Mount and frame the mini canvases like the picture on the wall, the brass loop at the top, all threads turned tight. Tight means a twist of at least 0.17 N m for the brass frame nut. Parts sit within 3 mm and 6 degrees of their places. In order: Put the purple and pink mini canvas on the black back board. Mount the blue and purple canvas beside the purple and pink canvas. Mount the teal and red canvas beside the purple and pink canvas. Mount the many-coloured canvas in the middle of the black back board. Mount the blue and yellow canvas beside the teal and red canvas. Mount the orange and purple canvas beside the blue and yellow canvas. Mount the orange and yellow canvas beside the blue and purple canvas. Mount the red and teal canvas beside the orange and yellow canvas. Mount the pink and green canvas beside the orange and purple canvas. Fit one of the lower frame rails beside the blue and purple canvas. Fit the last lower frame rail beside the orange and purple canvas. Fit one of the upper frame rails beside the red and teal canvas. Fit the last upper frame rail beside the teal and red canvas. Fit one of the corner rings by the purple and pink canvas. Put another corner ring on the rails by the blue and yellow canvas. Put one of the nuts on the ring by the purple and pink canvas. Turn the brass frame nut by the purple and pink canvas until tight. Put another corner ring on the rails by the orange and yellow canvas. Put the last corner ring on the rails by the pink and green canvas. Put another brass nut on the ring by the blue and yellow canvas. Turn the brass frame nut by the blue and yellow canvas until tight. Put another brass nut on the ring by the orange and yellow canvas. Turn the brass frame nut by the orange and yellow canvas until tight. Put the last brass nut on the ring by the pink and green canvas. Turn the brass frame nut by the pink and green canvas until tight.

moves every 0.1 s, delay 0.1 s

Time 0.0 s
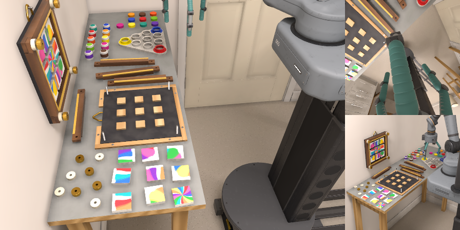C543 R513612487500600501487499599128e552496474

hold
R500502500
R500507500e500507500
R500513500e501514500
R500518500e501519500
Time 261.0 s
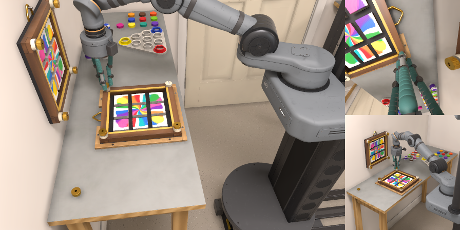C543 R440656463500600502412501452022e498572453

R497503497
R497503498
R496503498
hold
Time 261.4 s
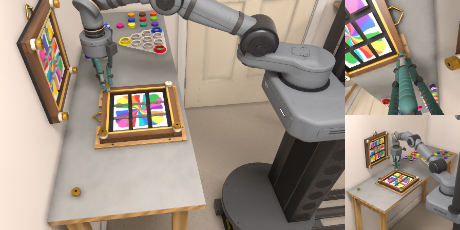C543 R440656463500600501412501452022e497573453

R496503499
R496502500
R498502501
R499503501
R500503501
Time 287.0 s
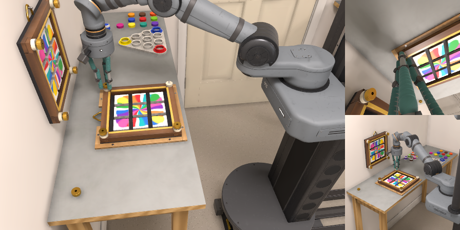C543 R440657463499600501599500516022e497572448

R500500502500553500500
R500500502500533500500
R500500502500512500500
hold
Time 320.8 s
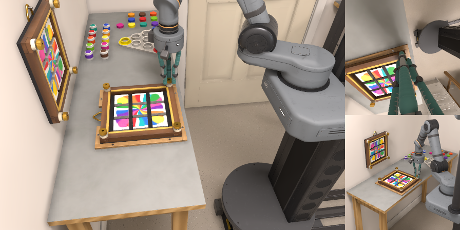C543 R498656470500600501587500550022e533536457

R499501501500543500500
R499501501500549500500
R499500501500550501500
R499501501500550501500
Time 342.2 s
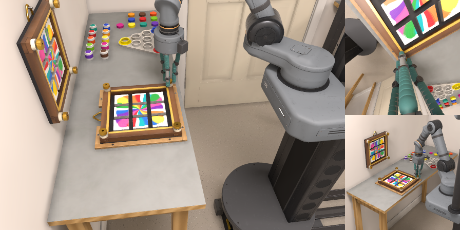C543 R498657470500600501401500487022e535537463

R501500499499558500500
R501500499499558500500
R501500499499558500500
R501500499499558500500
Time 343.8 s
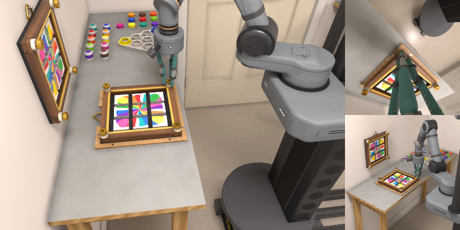C543 R498657469500600501600500500021e532536455

R500500500500510500500
R500500500500510500500
R500500500500510500500
R500500500500510500500
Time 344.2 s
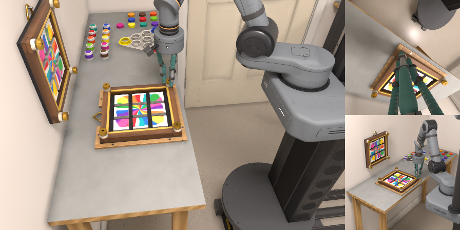C543 R498657469500600501599500487021e531536455

R500500500500500500500
hold
hold
hold
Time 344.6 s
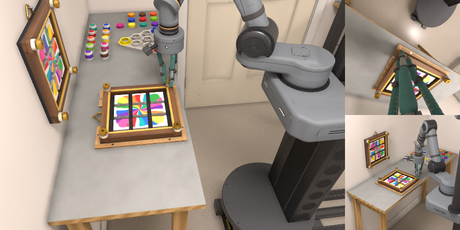C543 R498657469500600501599500485022e531536455

hold
R500500500500502500500
R500500500500514500500
R500500500500528500500
R500500500500534500500
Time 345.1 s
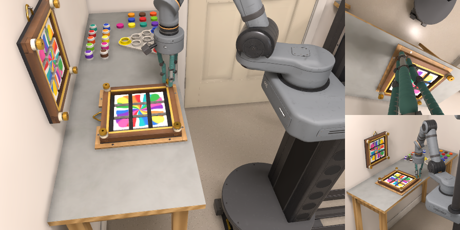C543 R498657469500600501594500465022e531536454

R500500500500533500500
R500500500500521500500
R500500500500508500500
hold
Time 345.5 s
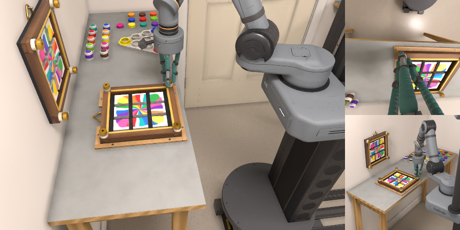C543 R498657469500600501579501439022e531537453

R501500500500501500500
R501500500500503500500
R501500500500515500500
R501500500500526500500
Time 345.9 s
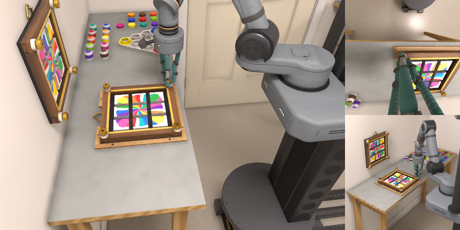C543 R498657470500600501573501432022e531537453

R501500500500520500500
R501500499500509500500
hold
hold
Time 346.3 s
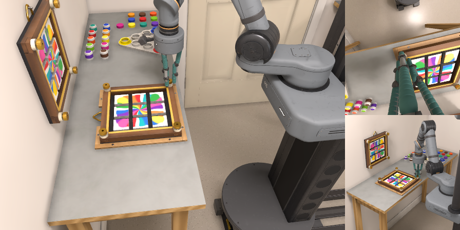C543 R498657470500600501560501420022e531537452

R500500499500501500510
R500500499500500500509
hold
hold
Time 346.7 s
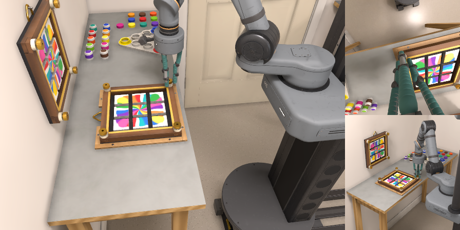C543 R498657469500600501560501420031e531537452

hold
hold
R500485500500499500500
R501471500500496500513
R503468500500487500500
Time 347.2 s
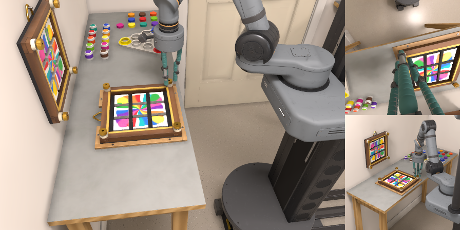C543 R498651469499600502562502421031e535534450

R504471500499478500524
R504475501499474499500
R505478501500473499525
R504479500500472500500
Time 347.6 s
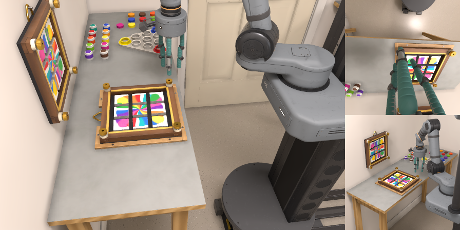C543 R500640470499600501586501448059e544531449

R504479500500472500519
R505479501500473499500
R505479501500473499519
R504479500500473499500
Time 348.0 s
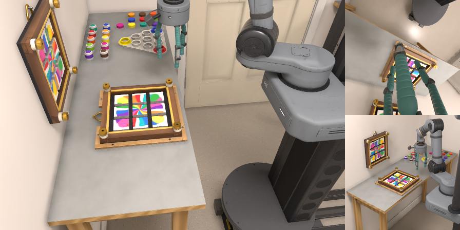C543 R502630470499600501599501488083e551529448

R504481500500476500500
R502489500499485500500
hold
hold
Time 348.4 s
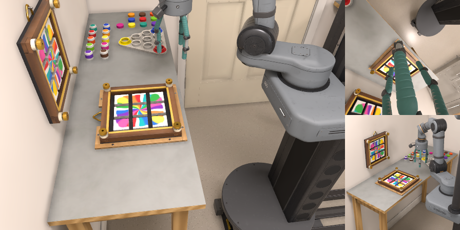C543 R503625470499600501599501512090e554528449

hold
hold
hold
hold
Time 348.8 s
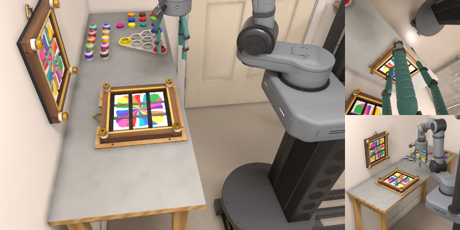C543 R503625470499600501599500511090e554528449

hold
hold
hold
hold
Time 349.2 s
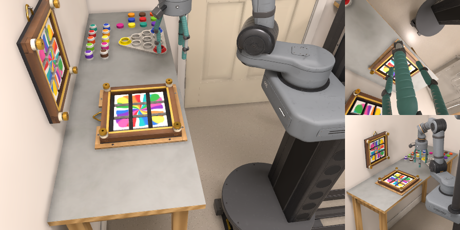C543 R503625470499600501599500511090e554528449

hold
hold
hold
hold
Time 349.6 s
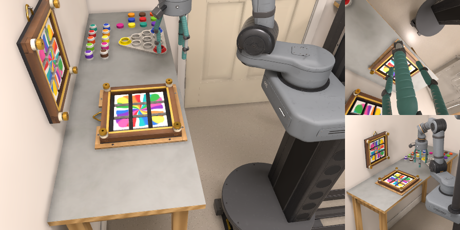C543 R503625470500600501599500511090e554528449

done
